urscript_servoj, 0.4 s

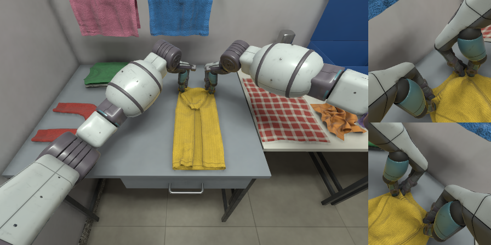R joints 104 36 -85 80 58 -51 38, 918 -124 816, -1 3 -100, 97 26 0, 0, tips 21 42 154, 31 61 154, 6 64 154. L joints 81 14 -44 75 30 -72 23, 927 3 816, 0 -3 -100, -97 26 -1, 0, tips 22 -44 154, 29 -64 155, 6 -64 154. Torso joints 406. Base. Head 0 49. Camera 226 0 1354, 66 0 -75, 0 -100 0
servoj([1.8103, 0.6206, -1.4863, 1.3878, 1.0049, -0.8879, 0.6646]) # right
rq_move(254) # right
set_thumb([0.021, 0.042, 0.154]) # right
set_index([0.031, 0.061, 0.154]) # right
set_middle([0.006, 0.064, 0.154]) # right
servoj([1.4190, 0.2423, -0.7596, 1.3020, 0.5216, -1.2488, 0.4005]) # left
rq_move(255) # left
set_thumb([0.022, -0.044, 0.154]) # left
set_index([0.029, -0.064, 0.155]) # left
set_middle([0.006, -0.064, 0.154]) # left
set_torso([0.406])
set_base([0.000, 0.000, 0.0000])
set_head([-0.0012, 0.8488])

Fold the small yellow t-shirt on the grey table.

servoj([1.8330, 0.6619, -1.4612, 1.4766, 0.9984, -0.9405, 0.7045]) # right
rq_move(255) # right
set_thumb([0.023, 0.064, 0.147]) # right
set_index([0.029, 0.049, 0.149]) # right
set_middle([0.007, 0.059, 0.151]) # right
servoj([1.4220, 0.2612, -0.7405, 1.3933, 0.5214, -1.3235, 0.4386]) # left
set_thumb([0.024, -0.064, 0.147]) # left
set_index([0.029, -0.050, 0.149]) # left
set_middle([0.007, -0.060, 0.152]) # left
set_base([0.000, 0.000, -0.0002])
